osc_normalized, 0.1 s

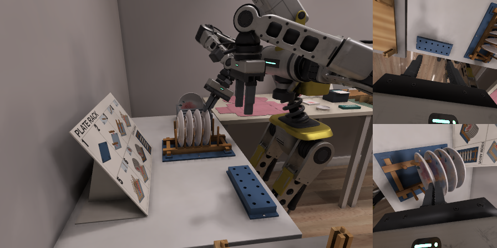R 387 3 176, 53 -1 -85, 85 -1 53, 3. L 378 331 283, 0 0 -100, -8 -100 0, 61. Base. Camera 627 855 447, -16 -92 -35, -98 19 -3

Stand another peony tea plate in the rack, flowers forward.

[0.000, 0.000, 0.000, 0.000, 0.000, 0.000, 0.68, 0.000, 0.000, 0.000, 0.000, 0.000, 0.000, -0.11, 0.000, 0.000, 0.000]
